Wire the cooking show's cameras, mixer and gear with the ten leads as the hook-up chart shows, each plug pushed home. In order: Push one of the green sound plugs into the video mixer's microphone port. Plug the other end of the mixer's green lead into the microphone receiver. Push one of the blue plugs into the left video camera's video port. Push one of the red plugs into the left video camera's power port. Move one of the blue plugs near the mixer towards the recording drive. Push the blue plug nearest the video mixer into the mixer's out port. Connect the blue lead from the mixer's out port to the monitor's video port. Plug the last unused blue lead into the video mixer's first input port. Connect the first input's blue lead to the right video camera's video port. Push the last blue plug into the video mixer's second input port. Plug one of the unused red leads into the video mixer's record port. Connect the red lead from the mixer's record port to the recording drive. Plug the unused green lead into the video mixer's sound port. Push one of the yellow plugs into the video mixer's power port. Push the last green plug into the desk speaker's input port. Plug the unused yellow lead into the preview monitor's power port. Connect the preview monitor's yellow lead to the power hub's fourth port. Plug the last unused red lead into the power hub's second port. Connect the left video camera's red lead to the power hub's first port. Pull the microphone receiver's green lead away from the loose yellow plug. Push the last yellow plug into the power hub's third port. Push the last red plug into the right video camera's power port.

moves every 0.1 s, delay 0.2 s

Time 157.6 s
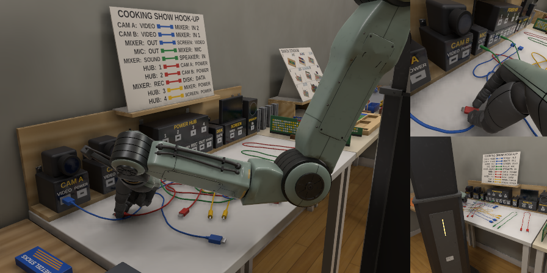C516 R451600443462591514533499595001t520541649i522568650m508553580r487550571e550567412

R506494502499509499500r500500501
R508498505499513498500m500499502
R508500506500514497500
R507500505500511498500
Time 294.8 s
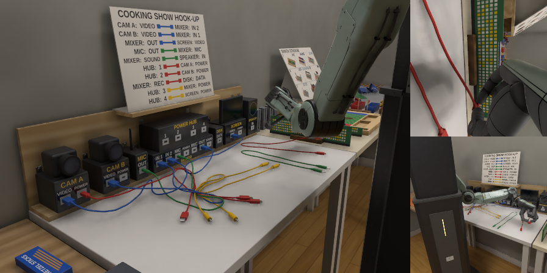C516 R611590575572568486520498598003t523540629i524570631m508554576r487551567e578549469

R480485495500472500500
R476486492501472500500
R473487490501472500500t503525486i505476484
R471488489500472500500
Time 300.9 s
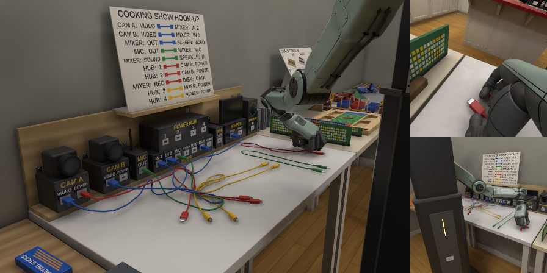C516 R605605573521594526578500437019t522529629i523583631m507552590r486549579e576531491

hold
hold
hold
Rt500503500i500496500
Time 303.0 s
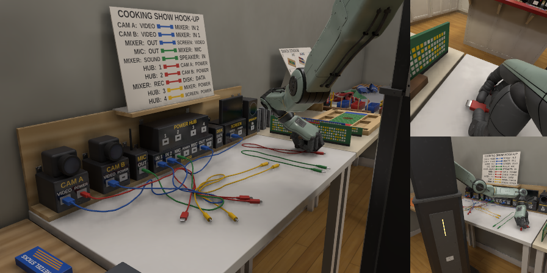C516 R605606573521594527578500437003t520539628i525570631m508552581r486549573e576530492

R500499500
R499496501500499500500t506523487m500501498r500501497
R494495505501494500500
R488497511502488501500
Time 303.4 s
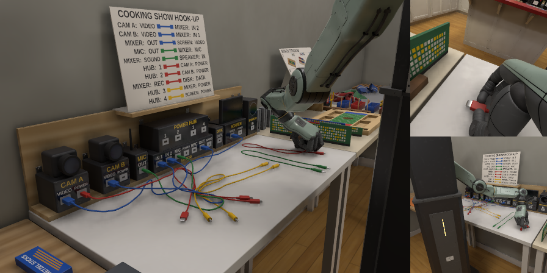C516 R605605573521594527578500438003t520539628i524570631m508552577r486550570e576530492

R485499514502485501500
R485501514502484500500
R489502510501488500500
R495504504501494501500
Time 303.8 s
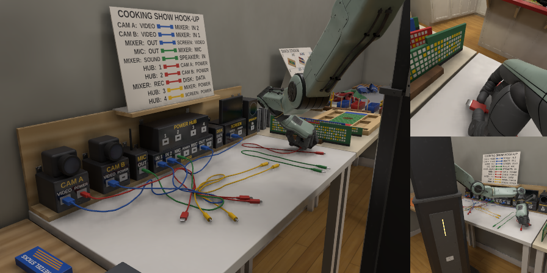C516 R599604578515594532588502453003t521539628i524570631m508553577r486551568e575533488

R499504502
hold
hold
Rt505522488i505479486m500501499r500501499
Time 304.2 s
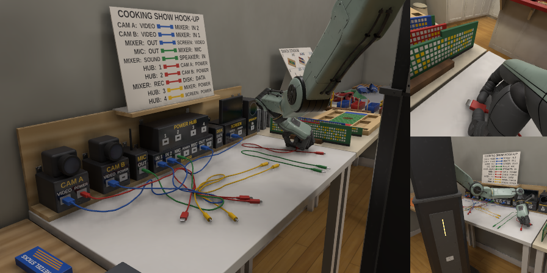C516 R597606580511593534592503461003t521539628i524570631m508553577r486551568e574535486

Rt502511495i502489494
Rt499500500i500499500m500499500r500499500
Rt500499500i500501500m500499501r500499501
hold
Rt501499500i500501500
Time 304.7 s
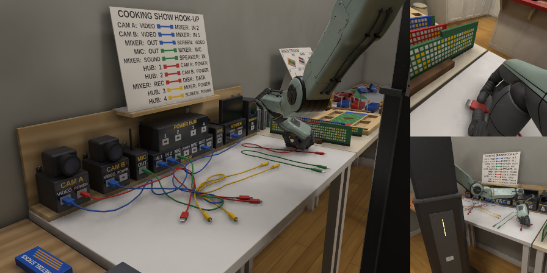C516 R597606580511593534592503461004t521539629i524570631m508554576r486551567e574535486

Rt501498500i500502500
Rt500494500i499506500m500500501r500500501
Rt500494500i499508499m500499506r500498506
Rt500498500i499505499m500500507r500498507
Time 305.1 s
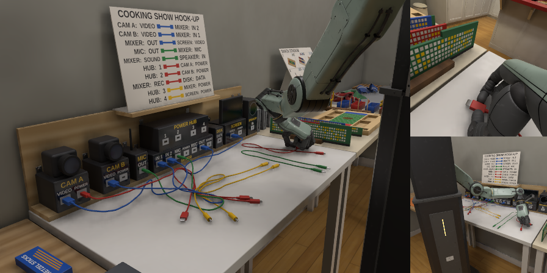C516 R597606580511593534592503461007t521537629i524572631m508553577r486551568e574535486

Rt501502500m500500507r500498508
Rm500500507r500500506
Rr500500504
Ri500499500m500500504
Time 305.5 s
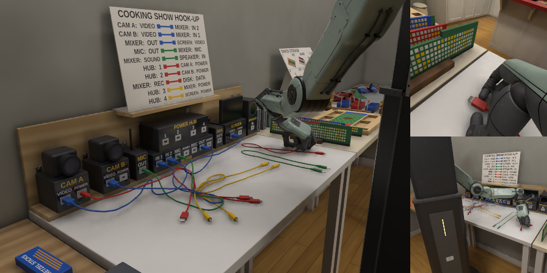C516 R597606580511593534592503461014t522533629i523579630m508553584r486548575e574535486

hold
hold
hold
hold
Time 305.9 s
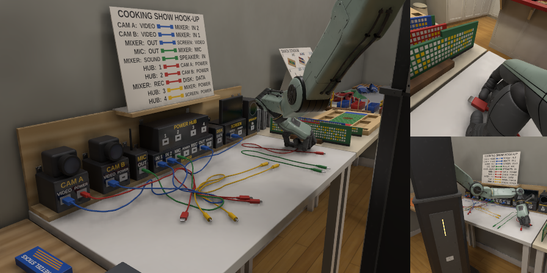C516 R597606580511593534592503461012t522534629i523578630m508552589r486548579e574535486

hold
R502500498t500501500i500498500
R503500497i500499500
R501500496499502499500t500506498i501494498m500500498r500500499
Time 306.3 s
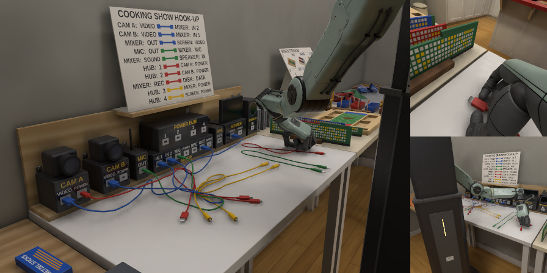C516 R597606580511593534592503461012t522534629i523578630m508552590r486548579e574535486

R498499495499503498500t500501500i500499500m499500500r500500501
R496499495499503498500t500501500
R496500495499504498500t501505498i501494498m500500499r500500499
R498500497t500499500i500499500m500500501r501500500
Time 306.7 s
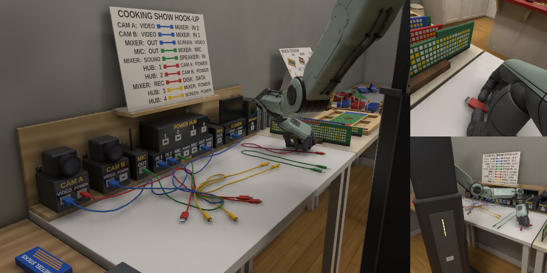C516 R597606578514593533591501458007t522538628i524575630m508552589r486548579e574535486

Rt500499500i500499500m500500501r501500500
R501500499t500504499i501496499m500500499r500500498
Rt501511496i502490496m500500496r499500496
Rt500500501i500502501m500500501r499500501
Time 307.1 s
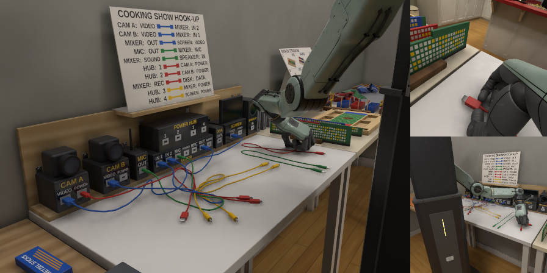C516 R596606577516593532589500455006t522538628i524573630m508552589r487548579e573534487

Rm500500502
Rt500502500i500498499r500500502
Rt501512495i502487494m500500497r500500498
Rt503521489i504479488m500500496r500500496
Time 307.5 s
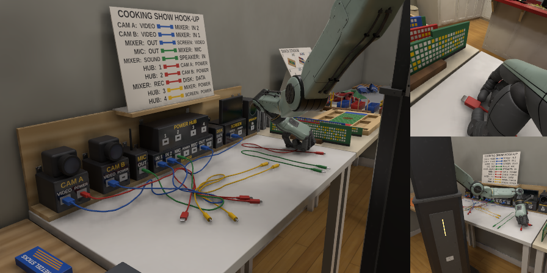C516 R596605577516593532589500455005t522539628i524574631m508552589r486548580e573534487

Rt503521489i504480489m500500496
Rt502517491i503483491m500500496r500500497
Rt502513494i503487494m500500496r500500497
Rt502510495i502490495m500500496r500500497
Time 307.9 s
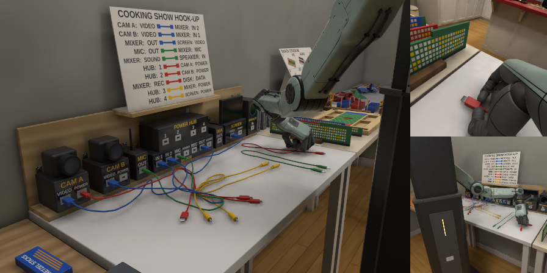C516 R596605577516593532589500455002t522541628i524571630m508552585r486548576e573534487

R500498500m500500496r500501497
R500496500m500500496r500501497
R500491500
R500487500m500501497r500501497
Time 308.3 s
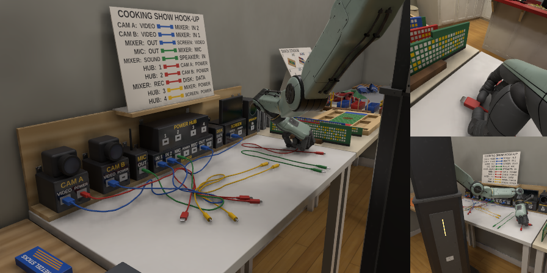C516 R596605577516593532589500455002t522541628i525571631m508552580r486549572e573535487

R500487500
R500490499
R500495500m500501499r500502498
hold
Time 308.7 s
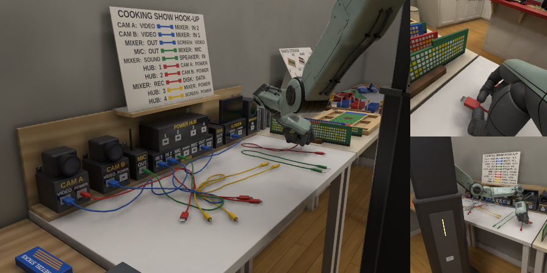C516 R596600577516593532589500455002t522541628i525571630m508553576r486550569e573536485

hold
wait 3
R500504500501500501500
R500508500
R500512499501500502500
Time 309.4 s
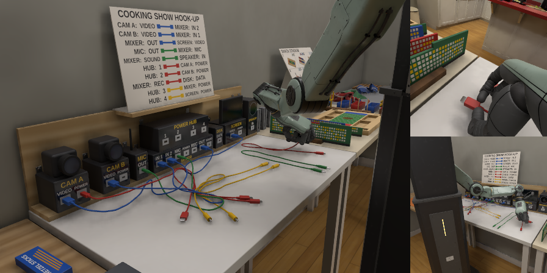C516 R596599577516593532589500455003t522541628i525571630m508554576r486552567e573536485

R500513500501500503500
R501510499
R500505500
hold
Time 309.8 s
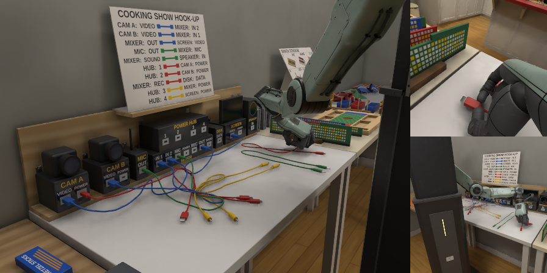C516 R596604577513593533589503455003t522541628i525571630m508554576r486552567e574536485

hold
Rt501508496i501492496
Rt500503499i500497499
Rt500499500i500501500
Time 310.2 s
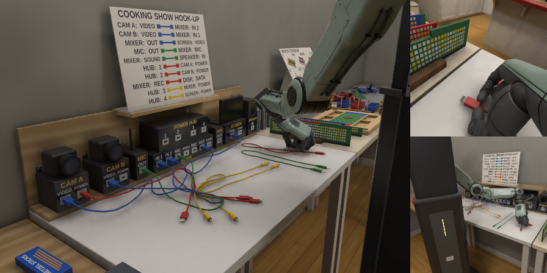C516 R596605577513593533589503455003t523541628i525571630m508554576r486552567e574536485

hold
Rt500499500i500501500
Rt500499500i500501500
hold
